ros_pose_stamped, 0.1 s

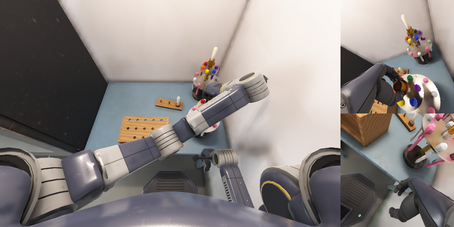R 213 -191 63, -42 1 -91, 91 0 -42, 41, tips 15 19 124, 24 75 126, 7 74 125, -10 40 66, -22 39 60. L 451 -195 316, 0 0 -100, -90 -43 0, 26, tips 15 -27 124, 24 -68 125, 6 -67 126, -10 -40 64, -21 -39 58. Base. Head 0 59. Camera 100 -2 785, 52 0 -86, 0 -100 0
right_pose: {position: {x: 0.2127, y: -0.1911, z: 0.0631}, orientation: {x: -0.692, y: -0.689, z: 0.150, w: 0.155}}
right_gripper: {position: 0.0405}
right_thumb: {thumb_x: 0.0151, thumb_y: 0.0189, thumb_z: 0.1244}
right_index: {index_x: 0.0243, index_y: 0.0746, index_z: 0.1257}
right_middle: {middle_x: 0.0066, middle_y: 0.0742, middle_z: 0.1254}
right_ring: {ring_x: -0.0099, ring_y: 0.0401, ring_z: 0.0659}
right_little: {little_x: -0.0215, little_y: 0.0388, little_z: 0.0597}
left_pose: {position: {x: 0.4513, y: -0.1949, z: 0.3164}, orientation: {x: 0.847, y: -0.532, z: -0.001, w: 0.001}}
left_gripper: {position: 0.0257}
left_thumb: {thumb_x: 0.0151, thumb_y: -0.0267, thumb_z: 0.1240}
left_index: {index_x: 0.0235, index_y: -0.0681, index_z: 0.1251}
left_middle: {middle_x: 0.0059, middle_y: -0.0667, middle_z: 0.1257}
left_ring: {ring_x: -0.0100, ring_y: -0.0399, ring_z: 0.0644}
left_little: {little_x: -0.0211, little_y: -0.0389, little_z: 0.0583}
base: {forward: 0.0000, left: 0.0000, turn_left: 0.000}
head: {pan: 0.000, tilt: 1.028}

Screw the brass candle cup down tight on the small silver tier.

right_pose: {position: {x: 0.2126, y: -0.1912, z: 0.0631}, orientation: {x: -0.692, y: -0.689, z: 0.150, w: 0.154}}
right_gripper: {position: 0.0407}
right_thumb: {thumb_x: 0.0152, thumb_y: 0.0184, thumb_z: 0.1244}
right_middle: {middle_x: 0.0066, middle_y: 0.0740, middle_z: 0.1253}
right_ring: {ring_x: -0.0099, ring_y: 0.0401, ring_z: 0.0654}
right_little: {little_x: -0.0209, little_y: 0.0389, little_z: 0.0591}
left_pose: {position: {x: 0.4504, y: -0.1953, z: 0.3157}, orientation: {x: 0.808, y: -0.590, z: 0.001, w: 0.004}}
left_gripper: {position: 0.0107}
left_thumb: {thumb_x: 0.0160, thumb_y: -0.0364, thumb_z: 0.1221}
left_index: {index_x: 0.0230, index_y: -0.0641, index_z: 0.1245}
left_middle: {middle_x: 0.0059, middle_y: -0.0597, middle_z: 0.1237}
left_ring: {ring_x: -0.0100, ring_y: -0.0399, ring_z: 0.0614}
left_little: {little_x: -0.0201, little_y: -0.0388, little_z: 0.0553}
